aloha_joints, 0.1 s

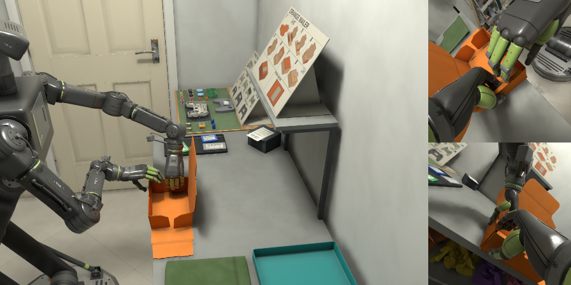R joints 34 8 -88 94 -36 -84 90, 439 73 822, 54 3 -84, 84 4 54, 62, tips 15 9 125, 21 87 125, 4 84 125, -12 85 122, -28 87 109. L joints 63 18 -78 56 91 -72 -69, 515 85 804, -2 23 -97, 20 95 22, 4, tips 15 -40 123, 20 -60 125, 3 -58 122, -12 -56 120, -27 -60 109. Torso joints 460. Base. Camera 476 -1337 1850, 13 85 -52, 99 -16 -1
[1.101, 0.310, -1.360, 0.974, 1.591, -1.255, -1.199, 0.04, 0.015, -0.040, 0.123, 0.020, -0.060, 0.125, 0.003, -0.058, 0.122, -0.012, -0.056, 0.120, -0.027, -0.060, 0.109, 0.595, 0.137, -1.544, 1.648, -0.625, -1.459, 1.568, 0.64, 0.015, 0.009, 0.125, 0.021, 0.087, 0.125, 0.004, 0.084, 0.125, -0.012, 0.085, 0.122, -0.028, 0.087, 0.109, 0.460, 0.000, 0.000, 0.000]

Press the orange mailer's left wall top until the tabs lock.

[1.101, 0.310, -1.362, 0.970, 1.590, -1.258, -1.202, 0.00, 0.013, -0.059, 0.115, 0.021, -0.047, 0.120, 0.004, -0.053, 0.120, -0.012, -0.058, 0.121, -0.027, -0.060, 0.109, 0.590, 0.133, -1.541, 1.624, -0.581, -1.446, 1.554, 0.49, 0.015, 0.009, 0.124, 0.021, 0.058, 0.122, 0.004, 0.084, 0.125, -0.012, 0.085, 0.122, -0.028, 0.088, 0.109, 0.459, 0.000, 0.000, 0.000]
